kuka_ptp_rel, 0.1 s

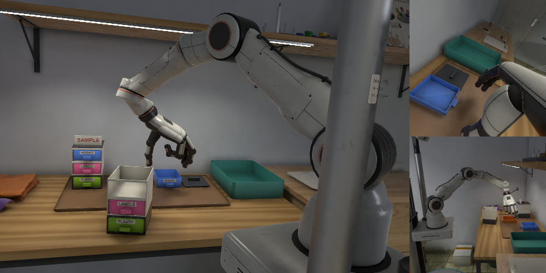R joints -23 48 68 -67 94 111, 739 123 128, 23 -4 -97, -15 -99 1, 106, tips 21 3 176, 34 130 178, 9 130 177, -14 57 94, -31 56 84. Torso joints 507. Base. Camera -335 474 421, 90 -41 -17, -40 -91 7

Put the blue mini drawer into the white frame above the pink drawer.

PTP_REL {A1 1.11, A2 3.26, A3 -4.39, A4 -0.28, A5 0.30, A6 -1.65}
GRIP(106.5)
